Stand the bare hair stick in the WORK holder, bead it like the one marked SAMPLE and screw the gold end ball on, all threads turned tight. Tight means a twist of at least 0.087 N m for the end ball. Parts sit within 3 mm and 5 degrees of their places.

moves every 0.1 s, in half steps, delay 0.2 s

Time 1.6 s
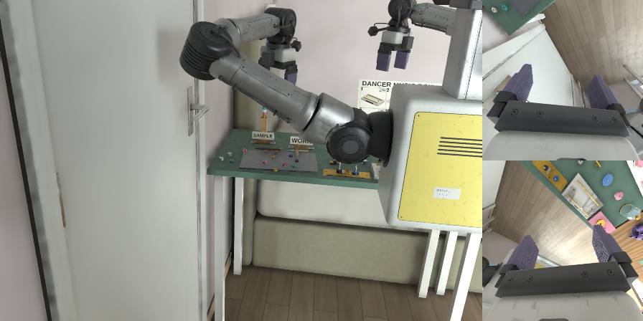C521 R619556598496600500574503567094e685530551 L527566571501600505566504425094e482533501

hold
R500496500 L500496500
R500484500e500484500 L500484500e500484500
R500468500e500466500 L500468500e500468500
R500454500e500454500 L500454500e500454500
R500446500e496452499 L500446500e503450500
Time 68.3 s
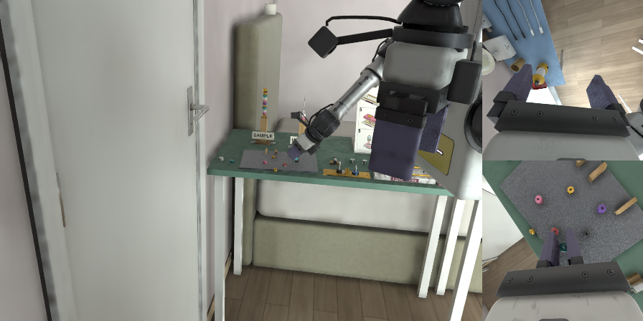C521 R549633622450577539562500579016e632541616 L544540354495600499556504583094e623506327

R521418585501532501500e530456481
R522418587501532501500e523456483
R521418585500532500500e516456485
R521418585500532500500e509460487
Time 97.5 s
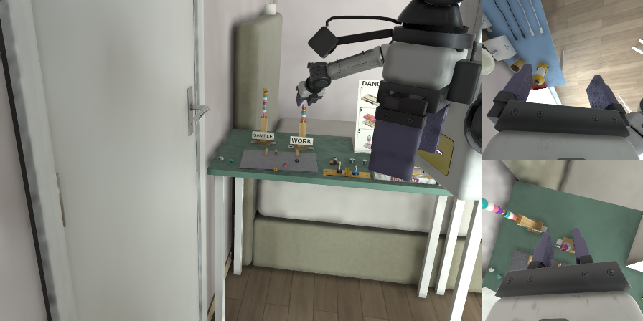C521 R562603675480570568596500528034e642540612 L544540354495600499556504583094e623506327

R499500408500488500500e530500484
R468510410500486500500e504504498
R439522424499484499500e470516516
R412530446499484499500e438524531
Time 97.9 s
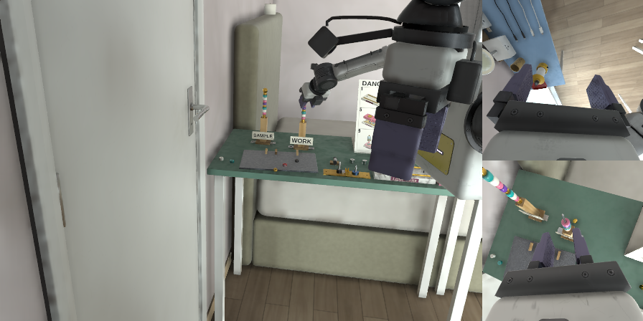C521 R563602659476570567594500534034e647539610 L544540354495600499556504583094e623506327

R400534465500484500500e424524534
R396536475500486500500e411522534
R397536478500486500500e410522529
R397536478499486501500e405520523
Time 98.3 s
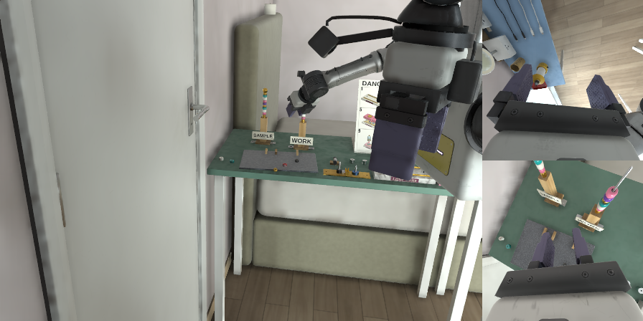C521 R545608649469570564590500544034e633544616 L544540354495600499556504583094e623506327

R397536478499486501500e406518518
R398536479500486500500e403522513
R398534479500486500500e403518507
R397536478500486500500e402520499
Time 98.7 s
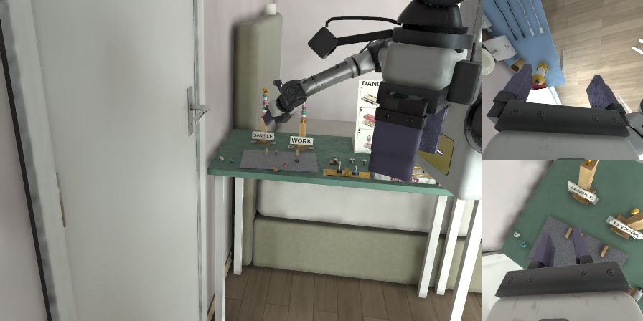C521 R524616645462571560585500553034e613549620 L544540354495600499556504583094e623506327

R398536479500486500500
R397536478500486500500
R402538478500486500500
R412540478500486500500
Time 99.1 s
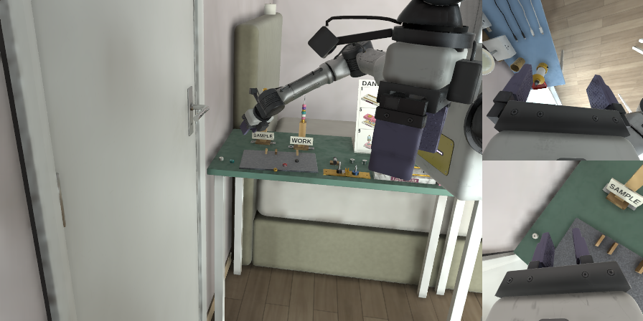C521 R500624640456571555578500562034e592553620 L544540354495600499556504583094e623506327

R428542484500488500500
R448544489500492500500
R464542492500494500500
R480540496500494500500
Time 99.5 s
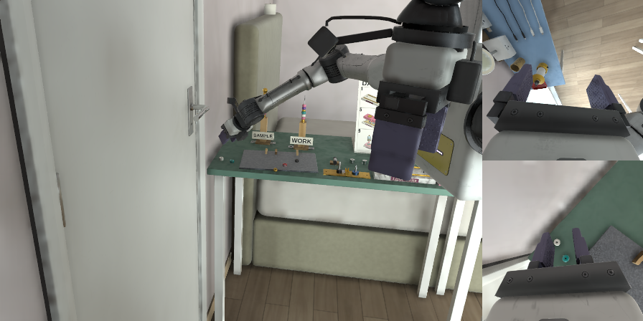C521 R485632636452571552573500568034e576557616 L544540354495600499556504583094e623506327

R491534498
R497522500
hold
R500502500
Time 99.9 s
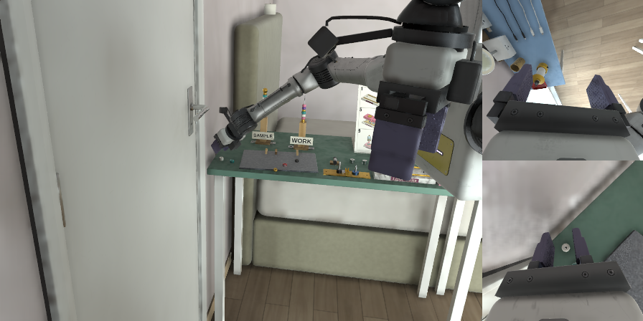C521 R481640635450571550571500570034e571560613 L544540354495600499556504583094e623506327

hold
hold
hold
R503512500
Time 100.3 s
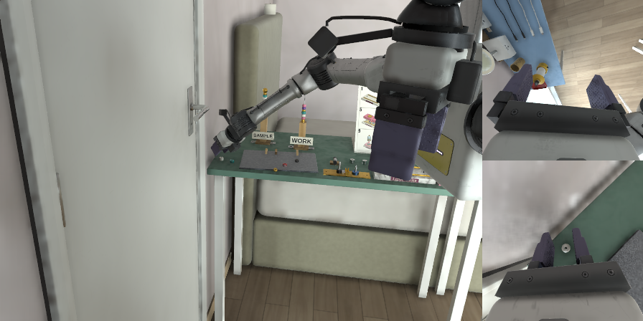C521 R481640635450571550571500570034e571561613 L544540354495600499556504583094e623506327

R505524497
R505528497
R501520499
R500512500
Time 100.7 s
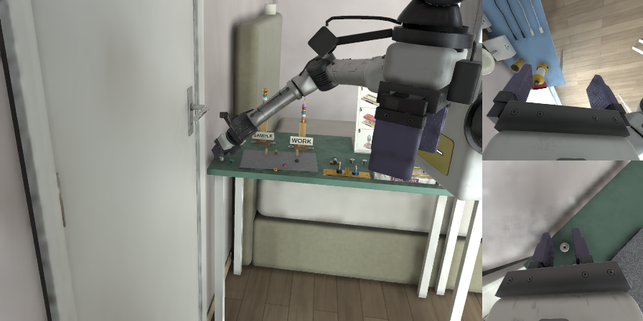C521 R482644635450571550571500570034e570562613 L544540354495600499556504583094e623506327

hold
hold
R500500500500500500466
hold
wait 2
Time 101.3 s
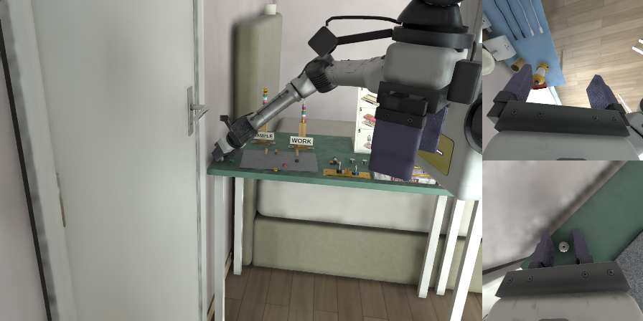C521 R482646635450571550571500570034e569563612 L544540354495600499556504583094e623506327

hold
hold
hold
hold
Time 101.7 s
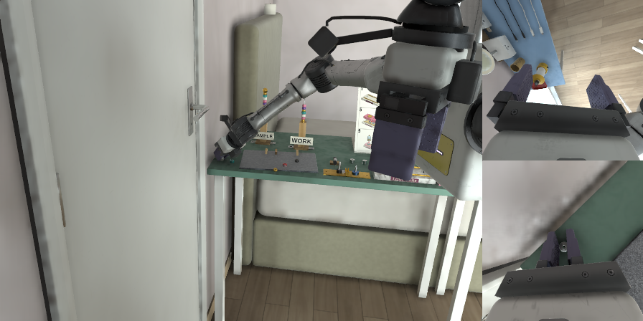C521 R482646635450571550571500570016e569563612 L544540354495600499556504583094e623506327

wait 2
R504480501
R513456506500504500500
R534436519500508500500
R554428529500512500500
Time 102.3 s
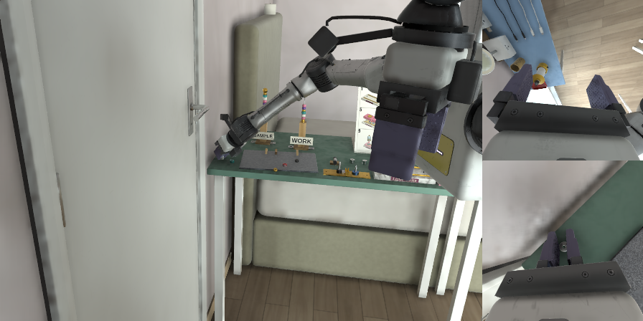C521 R483641635451571551572500570015e572561614 L544540354495600499556504583094e623506327

R570430538500514500500
R577438539500514500500
R580442542500516500500
R583442542500516500500
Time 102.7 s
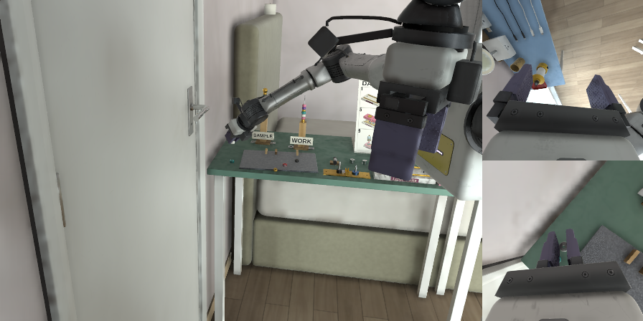C521 R496627642455571555578500563015e588554619 L544540354495600499556504583094e623506327

R585442543500516500500e588480506
R585444543500516500500e589486502 Le499502501
R585444543500516500500e586488499
R583444542500516500500e582488495
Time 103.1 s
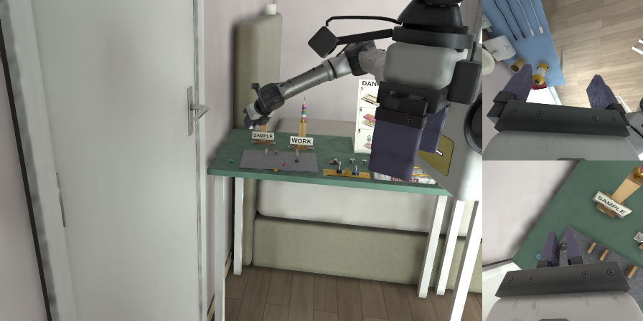C521 R514615651462571560584500553015e606550621 L544540354495600499556504583094e623507327

R583444542500516500500
R583444542500516500500
R585442543500516500500
R583444542500514500500e566488483
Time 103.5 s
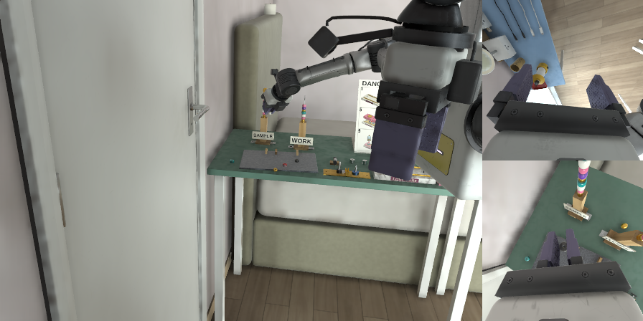C521 R531603660469571564590500543015e623547619 L544540354495600499556504583094e623506327

R583448542500514500500e565488480
R579454541500514500500e557492481
R566466534501512499500e547492483
R553480528500510500500
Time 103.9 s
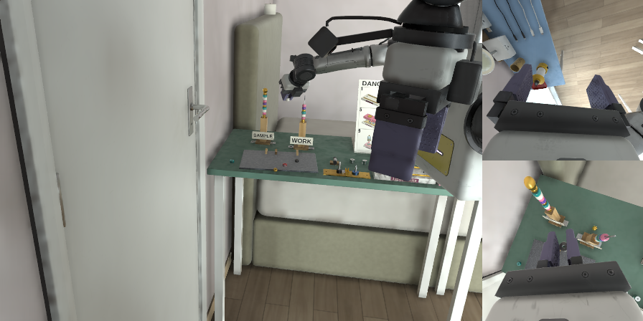C521 R548593668476571566594501534015e637544615 L544540354495600499556504583094e623506327

R544490523500506500500
R541494520500506500500
R536500516
R529504515
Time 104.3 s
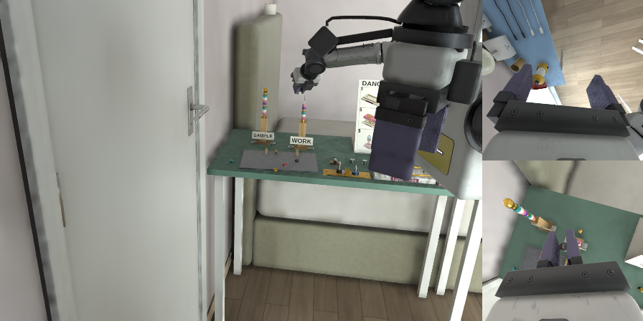C521 R558590673479571568596500529015e643543612 L544540354495600499556504583094e623506327

R519504509500502500500
hold
R500500500
hold
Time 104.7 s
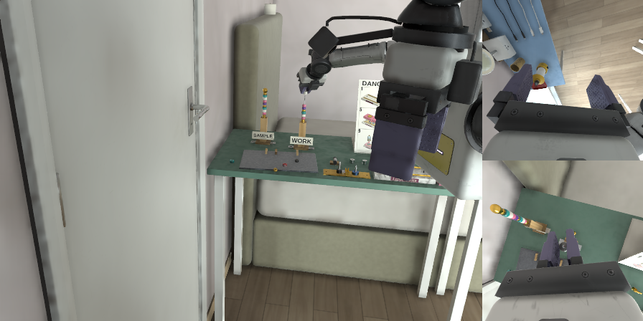C521 R563590675480571568596500527015e645542611 L544540354495600499556504583094e623506327

hold
R500502500
Re500506500
R500506500
R500506500
R500508500
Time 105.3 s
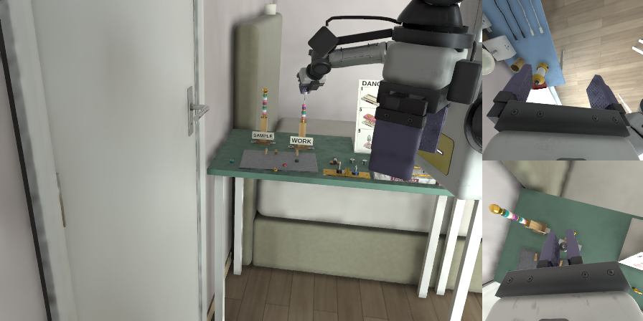C521 R562591675480571568596500527015e645543611 L544540354495600499556504583094e623506327

R500512500
R500524500
R500536500
R501538499e493516505
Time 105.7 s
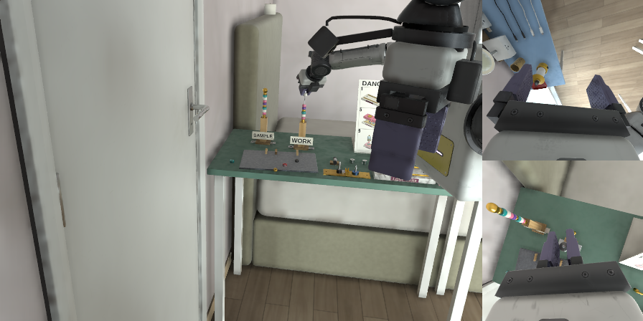C521 R562593675480571568596501527015e645543612 L544540354495600499556504583094e623506327

R500530500500500500519
R500518500
hold
hold
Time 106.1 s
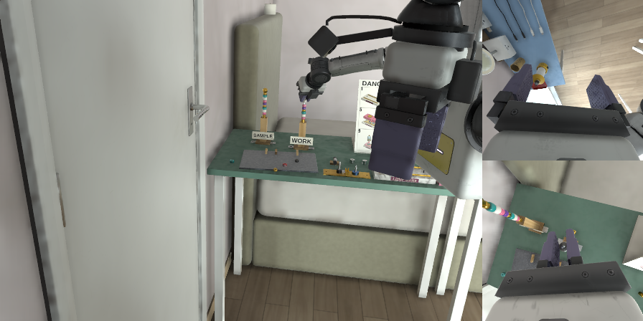C521 R563600675480571568596500527015e644545612 L544540354495600499556504583094e623506327

hold
hold
hold
hold
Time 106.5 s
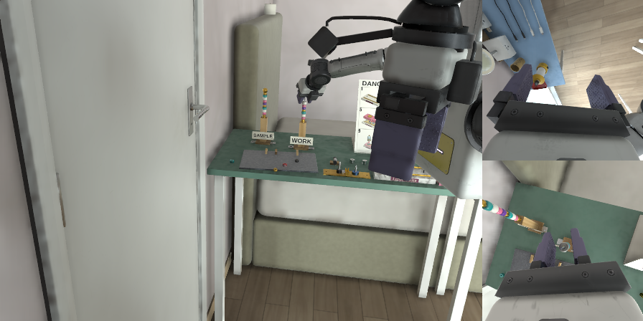C521 R563600675480571568596500527034e644545612 L544540354495600499556504583094e623506327

R503484481500498500500
R502468462500494500500
R488464438500488500500e525488487
R464472423500484500500e507494495
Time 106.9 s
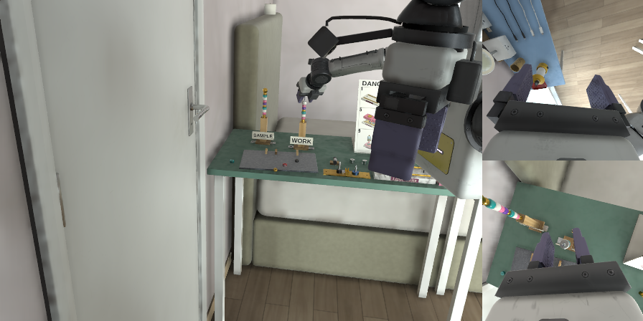C521 R563597672479571568596500529034e646544611 L544540354495600499556504583094e623506327

R436500427500482500500e481504510
R417528440500484500500e449510524
R406546452500484500500e430518531
R405552456500484500500e425520530
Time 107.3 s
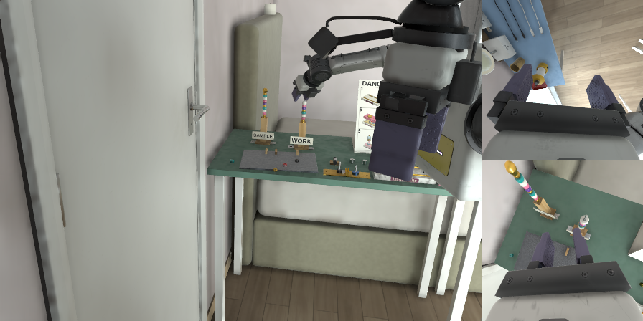C521 R552596657471571565592500540034e643544612 L544540354495600499556504583094e623506327

R407554457500484500500e417518528
R405554459500484500500e414518525
R407554460500484500500
R408554459500484500500
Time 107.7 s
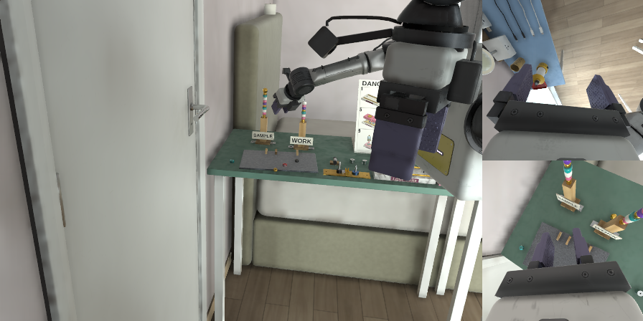C521 R532607648464571561587500550034e626548618 L544540354495600499556504583094e623506327

R407554457499484499500
R407554457500484500500
R408554459500486500500
R413554460500486500500
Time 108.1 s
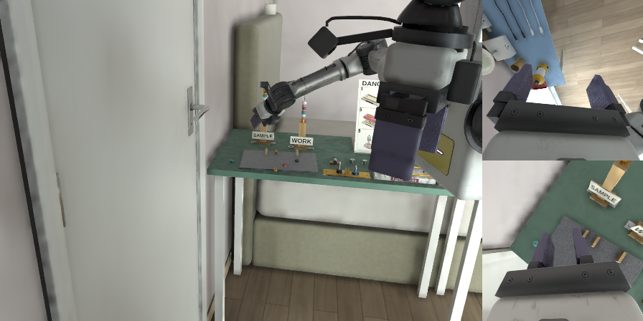C521 R510620639457571556580500561034e605550621 L544540354495600499556504583094e623506327

R420556464500486500500
R433556470500488500500
R453552477500490500500
R468546485500492500500
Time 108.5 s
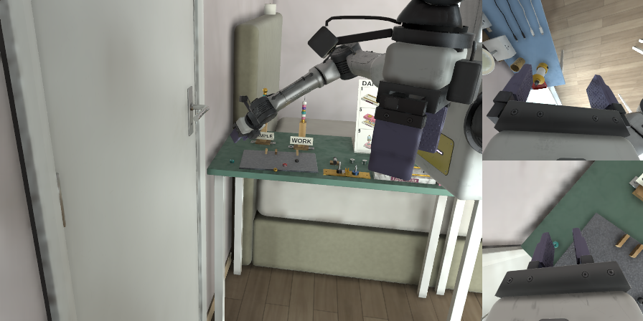C521 R496630633453571553574500567034e586554619 L544540354495600499556504583094e623506327

R483542493500494500500
R493538496
R499524499499498501500
hold
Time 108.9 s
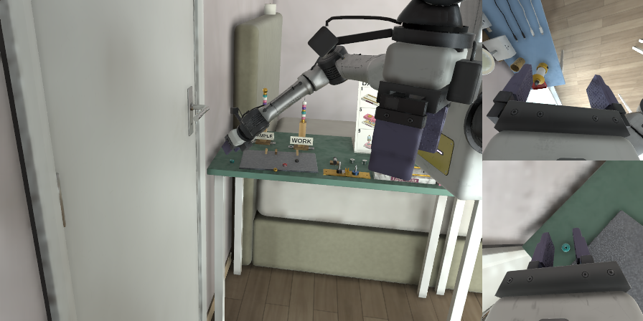C521 R491640630451571550571500570034e579557616 L544540354495600499556504583094e623506327

R500500500
hold
hold
R501512499
R503524500
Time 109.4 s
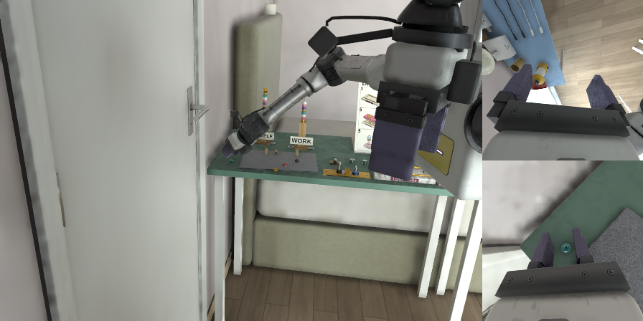C521 R491640630450571550571501570034e578558616 L544540354495600499556504583094e623506327

R503528500
R501522499
R499512499
R500504500
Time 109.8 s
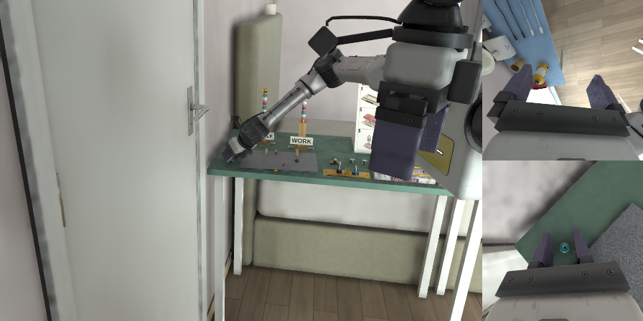C521 R492645630450571550571501570034e576560615 L544540354495600499556504583094e623506327

hold
R501500501501500499466
hold
R499502499500500500500
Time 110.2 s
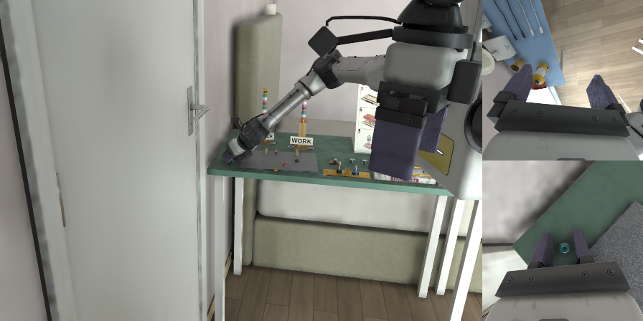C521 R492646630450571550571500570034e576560615 L544540354495600499556504583094e623506327

hold
R500500500
hold
hold
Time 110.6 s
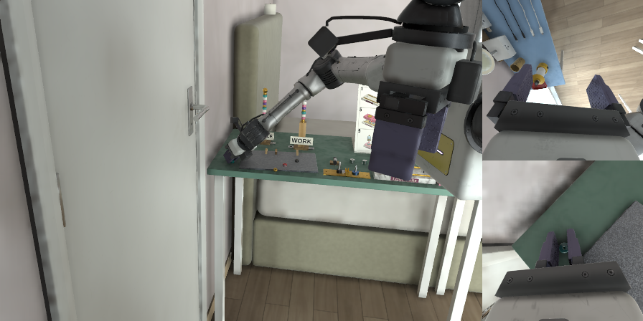C521 R491646630450571550571500570017e576560615 L544540354495600499556504583094e623506327

hold
R506478502500502500500
R513452509500504500500
R533432524500508500500
R552424535500512500500
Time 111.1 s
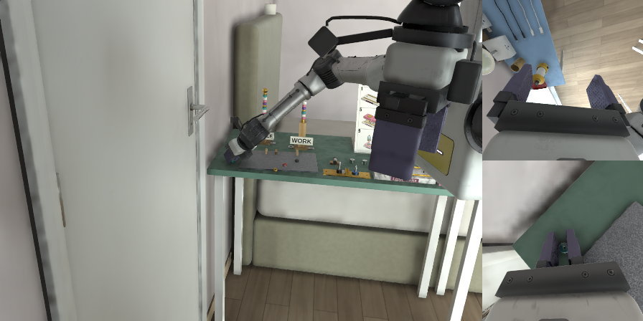C521 R492643630451571551572500570017e579558616 L544540354495600499556504583094e623506327

R571424544500516500500
R578430551500518500500
R580436552500518500500e594484509 Le500500500
R581438553500518500500
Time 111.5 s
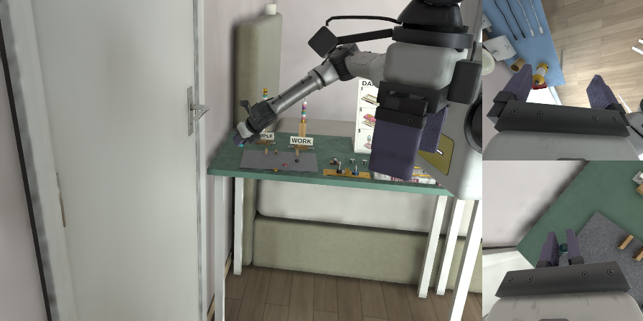C521 R504628638455571555578500563017e596552620 L544540354495600499556504583094e623506327

R581438550500518500500
R581436553500516500500
R581436553500516500500e583492491
R581438553500518500500
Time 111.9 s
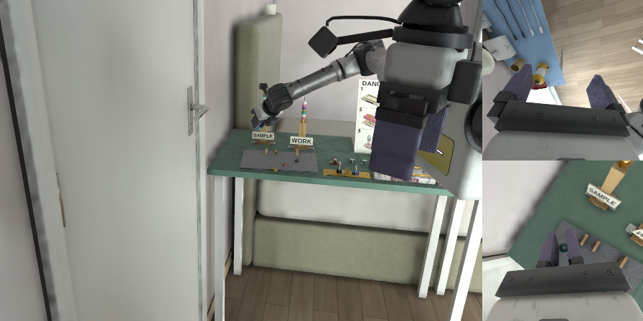C521 R521614648463571560585500553017e615549620 L544540354495600499556504583094e623506327

R581438553500518500500
R581438553500518500500
R582440552500518500500e565488480
R579446549501516499500e557494481
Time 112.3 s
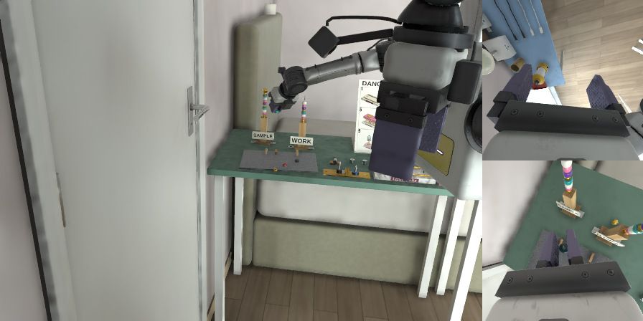C521 R537601659470571564591501542017e631546617 L544540354495600499556504583094e623506327

R568458544501514499500
R553472536500510500500
R544484529500508500500
R541492526500506500500
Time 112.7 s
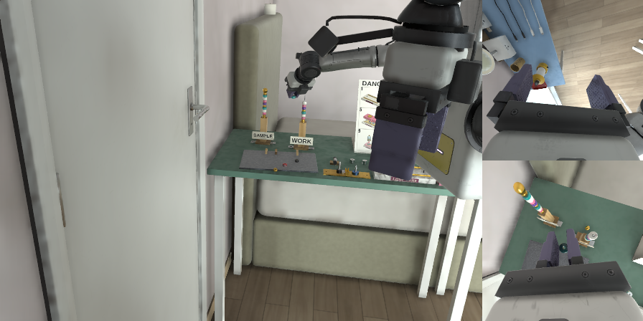C521 R553591669478571567595500532017e641545613 L544540354495600499556504583094e623506327

R535498523500504500500
R529502518500504500500e518504492
R518504510
hold
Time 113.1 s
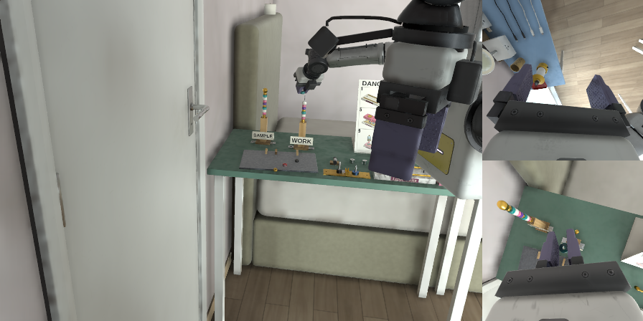C521 R561590674480571567596500528017e645544612 L544540354495600499556504583094e623506327

hold
hold
R500502503
R500504503
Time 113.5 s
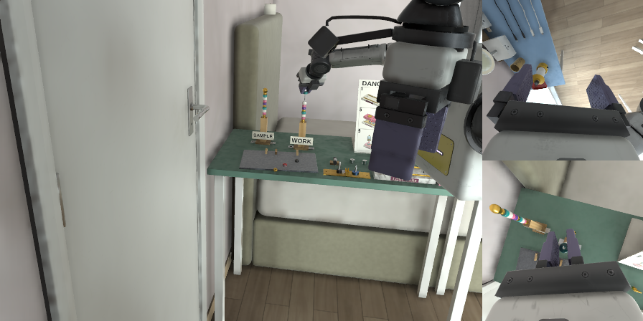C521 R562590675481571568596500527017e645544611 L544540354495600499556504583094e623506327

R500506503
R500508500
R500510500
R500512500
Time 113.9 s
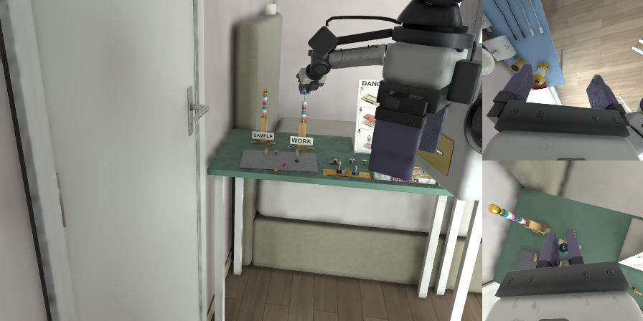C521 R562591676481571568596500527017e645544612 L544540354495600499556504583094e623506327

R500516500
R500520500
R499520499
R499518499500500500517
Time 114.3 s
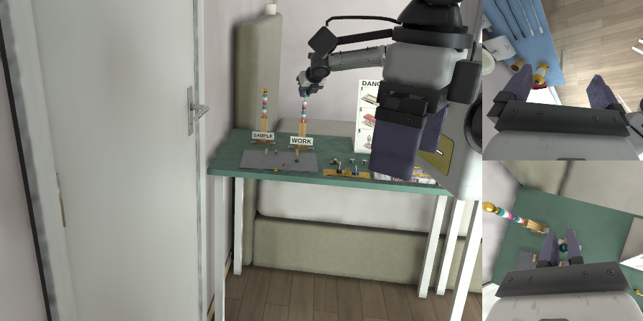C521 R562594676481571568596500527017e644545612 L544540354495600499556504583094e623506327

R500512500
hold
R500502500
hold
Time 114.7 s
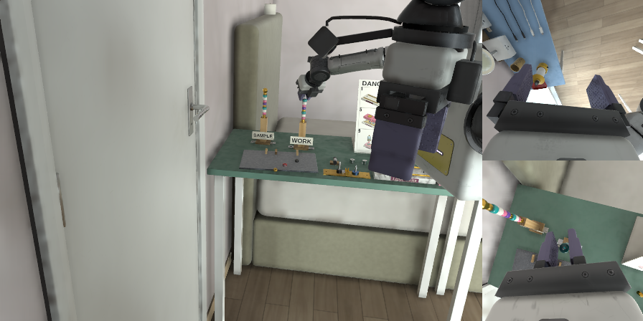C521 R562597676481571568596500527030e644545612 L544540354495600499556504583094e623506327

hold
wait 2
R504498477500502500500e512508495
R508500451500504500500
R507508423500508500500
